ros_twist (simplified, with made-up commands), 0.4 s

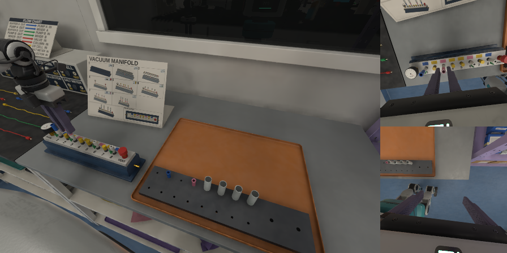R 307 -316 405, 0 0 -100, 0 -100 0, 128. L 323 623 143, 0 0 -100, 14 -99 0, 22. Base. Head 27 42. Camera 145 38 534, 66 34 -67, 45 -89 0

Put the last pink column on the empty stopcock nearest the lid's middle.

right_twist: {linear: {x: 0.000, y: 0.000, z: 0.000}, angular: {x: 0.00, y: 0.00, z: 0.00}}
right_gripper: {position: 0.128}
left_twist: {linear: {x: 0.035, y: -0.104, z: 0.102}, angular: {x: 0.02, y: 0.00, z: 0.00}}
left_gripper: {position: 0.026}
cmd_vel: {linear: {x: 0.000, y: 0.000}, angular: {z: 0.000}}
head: {pan: 0.00, tilt: 0.00}
